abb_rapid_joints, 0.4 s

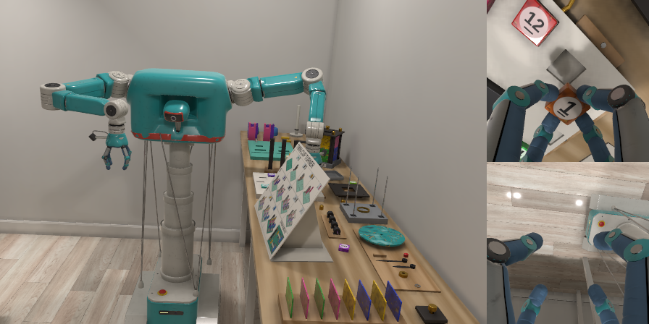R joints 71 55 -69 114 -96 87 111, 410 -196 127, 0 0 -100, -78 62 0, 67, tips 0 -40 123, 41 0 123, 0 40 123, -40 0 123. L joints 56 105 -89 107 -82 54 100, 312 565 67, 0 0 -100, 2 100 0, 27, tips 0 21 123, 21 0 123, 0 -20 124, -20 0 123. Torso joints 470. Base. Camera 2081 199 665, -96 5 -29, 3 100 6
T_ROB_R: MoveAbsJ [71.3,55.0,-68.9,114.0,-95.9,87.3,111.5], vmax, fine, tool0;
T_ROB_R: g_MoveTo 66.7;
T_ROB_R: Set_thumb [0.0,-40.3,123.2];
T_ROB_R: Set_index [40.8,0.0,123.1];
T_ROB_R: Set_middle [0.0,39.8,122.6];
T_ROB_R: Set_ring [-40.1,0.0,122.9];
T_ROB_L: MoveAbsJ [56.5,105.2,-88.6,106.6,-81.6,53.8,99.9], vmax, fine, tool0;
T_ROB_L: g_MoveTo 26.9;
T_ROB_L: Set_thumb [0.0,20.6,123.0];
T_ROB_L: Set_index [21.0,0.0,123.0];
T_ROB_L: Set_middle [0.0,-19.7,123.7];
T_ROB_L: Set_ring [-19.5,0.0,123.0];
Set_torso [470.3];
Set_base [0.0,0.0,0.0];

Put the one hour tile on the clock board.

T_ROB_R: g_MoveTo 67.0;
T_ROB_R: Set_index [40.2,0.0,123.4];
T_ROB_R: Set_middle [0.0,40.2,122.6];
T_ROB_R: Set_ring [-39.7,0.0,122.9];
T_ROB_L: MoveAbsJ [54.1,105.6,-90.0,105.7,-81.3,50.5,98.5], vmax, fine, tool0;
T_ROB_L: g_MoveTo 12.4;
T_ROB_L: Set_thumb [0.0,10.5,118.6];
T_ROB_L: Set_index [6.9,0.0,116.7];
T_ROB_L: Set_middle [2.0,-4.7,116.7];
T_ROB_L: Set_ring [-5.6,0.0,116.9];
Set_base [-0.1,0.0,0.0];
